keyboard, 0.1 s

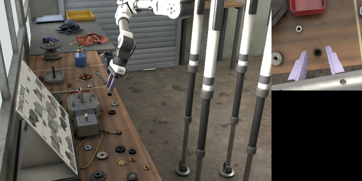R -123 646 1377, -36 92 -12, -33 -1 94, 37. Base. Camera 690, 0 43 90, 100 0 0

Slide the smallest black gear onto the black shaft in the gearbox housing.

> f8
